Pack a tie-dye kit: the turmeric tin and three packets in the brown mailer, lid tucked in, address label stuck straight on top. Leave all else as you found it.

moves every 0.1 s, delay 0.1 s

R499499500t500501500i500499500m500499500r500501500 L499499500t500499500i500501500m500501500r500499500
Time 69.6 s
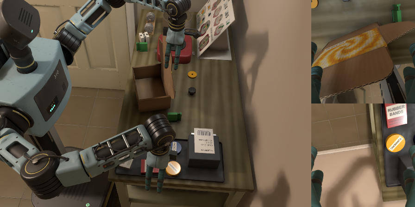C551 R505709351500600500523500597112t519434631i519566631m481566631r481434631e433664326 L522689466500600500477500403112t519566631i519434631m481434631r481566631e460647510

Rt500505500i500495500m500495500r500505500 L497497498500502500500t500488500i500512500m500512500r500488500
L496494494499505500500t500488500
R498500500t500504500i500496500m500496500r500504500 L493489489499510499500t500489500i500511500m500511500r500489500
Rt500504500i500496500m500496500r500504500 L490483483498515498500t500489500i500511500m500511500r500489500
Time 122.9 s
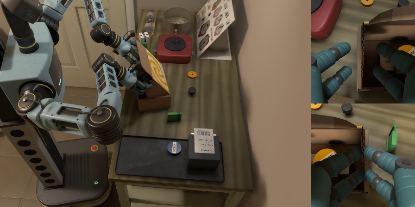C551 R493721451571570514519500402000t518494630i519506631m481507631r481495631e465672368 L485721499571570512516500401042t519530631i519471631m481471631r481527631e418649555

hold
hold
Li500499500
L495495500
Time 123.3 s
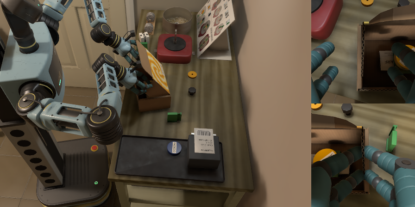C551 R493721451571570513519500402000t518494630i519506631m481507631r481495631e465672368 L485721499571570512516500401071t519543631i519456631m481457631r481543631e418649555

L488486499
L480476498499500500500
L475468498496499501500
L475467499490497503500
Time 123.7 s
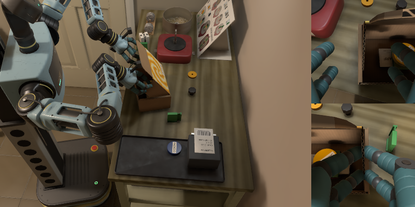C551 R493721450571570514519500402000t518494630i519506631m481507631r481495631e465672368 L481716499571570511516500401072t519544631i519456631m481456631r481544631e415648556

L478470500484496505500
L483475501480495506500
L485477502478494506500
L487478502477494506500
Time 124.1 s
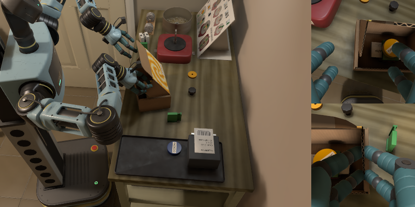C551 R493721450571570514519500402000t518494630i519506631m481507631r481495631e465672368 L474707499567574502521484404072t519544631i519456631m481456631r481544631e404650563

L487479501476494506500
L487479501476494507500
L488479501477494507500
L489480501477494507500
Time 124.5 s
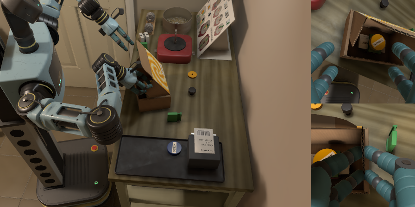C551 R493721450571570514519500402000t518494630i519506631m481507631r481495631e465672368 L470700499562577486530460413072t519544631i519456631m481456631r481544631e395657570

L490481501477494506500
L492482500477494506500
L494483499477494506500
L497484498477494506500
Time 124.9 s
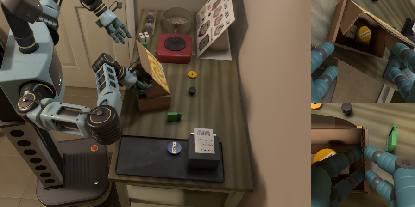C551 R493721450571570514519500402000t518494630i519506631m481507631r481495631e465672368 L467694499558576470539442429072t519544631i519456631m481456631r481544631e389665574

L499485497477494507500
L501486496477494507500
L503487495477494506500
L505487494476494506500
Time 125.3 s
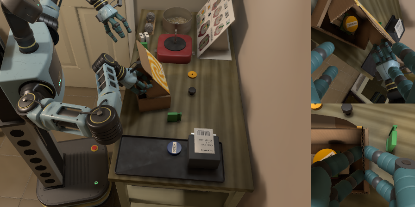C551 R493721450571570513519500402000t518494630i519506631m481507631r481495631e465672368 L467689498555570454548429449072t519544631i519456631m481456631r481544631e385670576

L507489494476494506500e495506501
L510490493476494506500
Rm500465473 L512491492477494506500
L514492491477494506500
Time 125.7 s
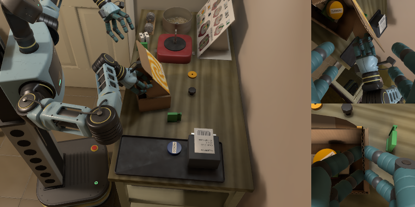C551 R493721451571570513519500402000t518494630i519506631m481507631r481495631e465672368 L469685495554559440556422473072t519544631i519456631m481456631r481544631e384672577

L516493490477494506500
L517493489477494506500
L518494489477494506500
L519494489477494506500
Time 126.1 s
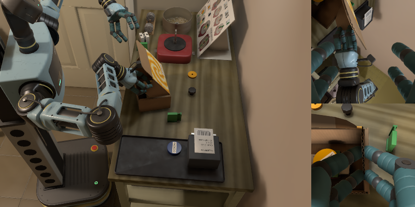C551 R493721451571570513519500402000t518494630i519506631m481507631r481495631e465672368 L475683492555546430563422498072t519544631i519456631m481456631r481544631e385673577

L519495489476493506500
L519494489476493506500
L518495489476493506500
L518495488477494506500
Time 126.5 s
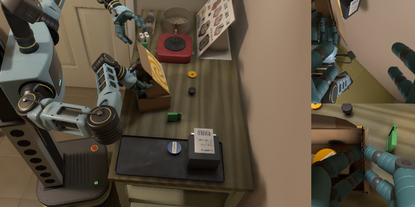C551 R493721451571570513519500402000t518494630i519506631m481507631r481495631e465672368 L482681488557530424568430523072t519544631i519456631m481456631r481544631e389673576

L519495488477494506500
L519495488477494506500
L519494488477493506500
L517498489478494506500
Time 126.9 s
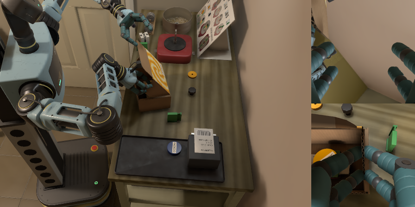C551 R493721451571570513519500402000t518494630i519506631m481507631r481495631e465672368 L488679484561514422570444545072t519544631i519456631m481456631r481544631e395673576

L516503490480495505500
L513510492485496504500
L509515496491497502500
L505515498
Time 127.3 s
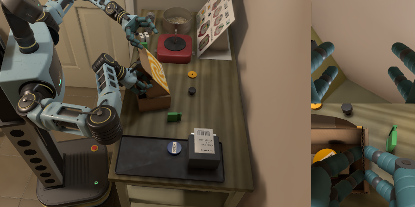C551 R493721451571570513519500402000t518494630i519506631m481507631r481495631e465672368 L494680482565502424570459559072t519544631i519456631m481456631r481544631e401679575

L501510499
hold
hold
L500501499
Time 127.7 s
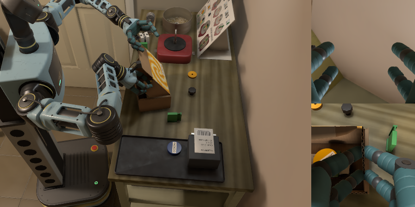C551 R493721451571569513519500402000t518494630i519506631m481507631r481495631e465672368 L495683482566500424570461560072t519544631i519456631m481456631r481544631e402683575

hold
Rt500517491i500473484m500472481r500526484
Rt500506498i500490496m500490495r500510496
Rt500499500i500501500m500501500r500499500
Rt500497500i500503500m500503500r500497500
